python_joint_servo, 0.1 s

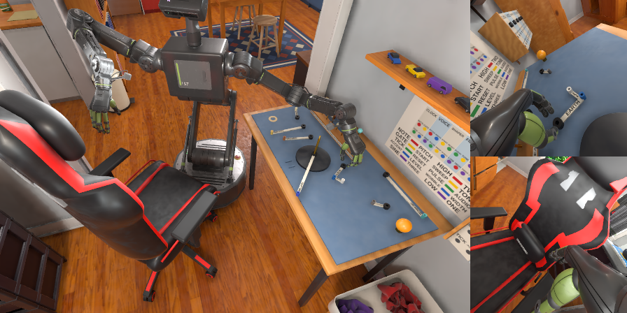R joints -1 120 8 136 83 -50 61, 380 -289 910, 0 0 -100, 100 0 0, 96, tips 15 -12 123, 21 106 124, 4 106 125, -13 107 122, -28 104 102. L joints -13 57 48 77 51 -71 3, 329 726 748, 5 -4 -100, -77 -64 -2, 25, tips 15 -27 124, 23 -67 125, 6 -68 125, -10 -40 65, -21 -39 59. Torso joints 260. Base. Camera 1136 338 1604, -67 -9 -74, -13 99 -1
right.servo_j([-0.011, 2.101, 0.143, 2.377, 1.455, -0.874, 1.067])
right.gripper.move(0.096)
right.move_thumb(0.015, -0.012, 0.123)
right.move_index(0.021, 0.106, 0.124)
right.move_middle(0.004, 0.106, 0.125)
right.move_ring(-0.013, 0.107, 0.122)
right.move_little(-0.028, 0.104, 0.102)
left.servo_j([-0.222, 0.991, 0.837, 1.348, 0.886, -1.240, 0.046])
left.gripper.move(0.025)
left.move_thumb(0.015, -0.027, 0.124)
left.move_index(0.023, -0.067, 0.125)
left.move_middle(0.006, -0.068, 0.125)
left.move_ring(-0.010, -0.040, 0.065)
left.move_little(-0.021, -0.039, 0.059)
torso.move(0.260)
base.move(0.000, 0.000, 0.000)

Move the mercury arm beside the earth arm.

left.servo_j([-0.226, 1.021, 0.891, 1.355, 0.824, -1.278, 0.142])
left.gripper.move(0.023)
left.move_thumb(0.015, -0.029, 0.124)
left.move_index(0.023, -0.066, 0.125)
left.move_middle(0.006, -0.066, 0.125)
left.move_ring(-0.010, -0.040, 0.066)
left.move_little(-0.021, -0.039, 0.060)
